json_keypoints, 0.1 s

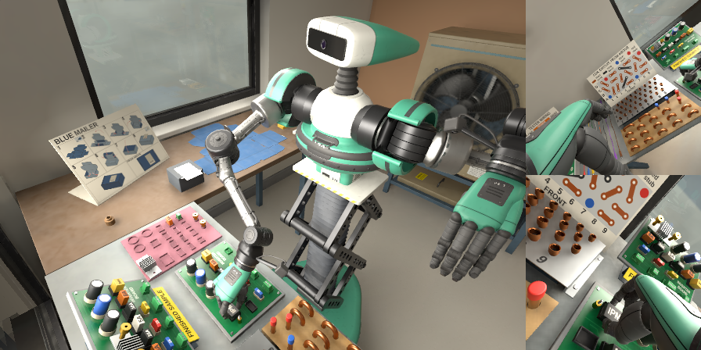R 525 70 27, 3 0 -100, 100 3 3, 12, tips 15 29 124, 15 67 125, 7 44 65, -10 41 58, -22 41 52. L 297 420 394, 0 -1 -100, -100 0 0, 96, tips 15 12 123, 21 -106 124, 4 -106 125, -13 -107 122, -28 -104 102. Base. Camera 775 449 783, -56 -60 -57, -73 69 0
{"right": {"points": [521.5, 70.8, 147.0, 509.4, 69.8, 26.6, 541.0, 70.7, 27.6], "thumb": [15.0, 28.8, 124.3], "index": [15.0, 66.6, 125.0], "middle": [6.6, 44.4, 64.6], "ring": [-9.7, 41.4, 57.6], "little": [-21.6, 41.3, 52.4]}, "left": {"points": [296.7, 420.8, 513.6, 238.6, 420.0, 393.6, 354.6, 420.2, 393.5], "thumb": [15.1, 12.0, 123.1], "index": [21.1, -105.7, 124.2], "middle": [4.0, -106.2, 125.3], "ring": [-12.5, -106.9, 121.5], "little": [-28.1, -104.4, 102.2]}, "base": [0.0, 0.0, 0.000]}

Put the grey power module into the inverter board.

{"right": {"points": [521.3, 70.5, 147.5, 508.6, 69.4, 27.1, 541.4, 70.4, 28.1], "thumb": [15.1, 28.4, 124.3], "index": [15.1, 68.1, 125.0], "middle": [6.6, 44.5, 64.7], "ring": [-9.7, 41.5, 57.3], "little": [-20.9, 40.4, 53.1]}, "left": {"points": [296.7, 420.7, 513.6, 238.6, 419.8, 393.6, 354.6, 420.0, 393.6]}, "base": [-0.1, 0.0, 0.000]}
